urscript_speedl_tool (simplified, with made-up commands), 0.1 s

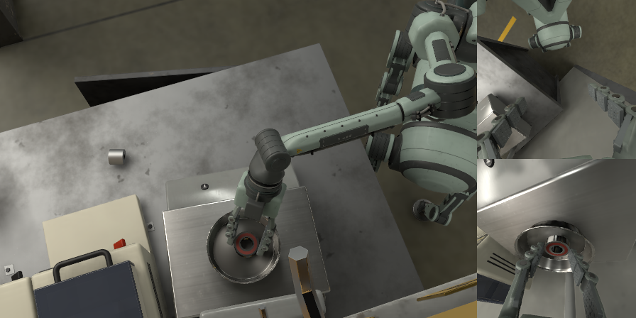R 11 1021 184, -17 86 -47, 94 0 -34, 51. L 514 868 321, 0 100 0, 95 0 -31, 116. Camera 1169, -1 94 33, 100 1 0

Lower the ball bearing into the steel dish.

right: speedl(in_tool([-0.007, 0.001, -0.014, 0.00, 0.00, 0.00]), a=5)
right: rq_move(164)
left: speedl(in_tool([0.000, 0.000, 0.000, 0.00, 0.00, 0.00]), a=5)
left: rq_move(0)
